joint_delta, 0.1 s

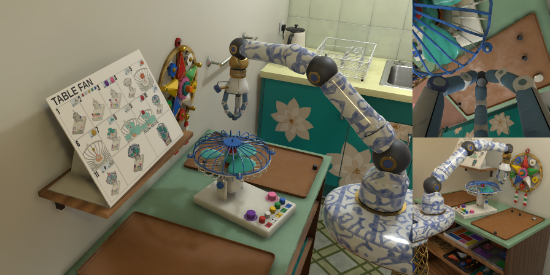R joints 6 43 -16 54 16 87 42, 619 -109 277, -2 9 -100, 48 -87 -9, 13, tips 0 -14 146, 13 8 146, -12 6 146. Torso joints 543. Base. Camera 96 1341 1007, 35 -81 -47, -91 -41 2

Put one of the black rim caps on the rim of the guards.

R485543511450505500512487t500510495i488493493m513493494 B500500500
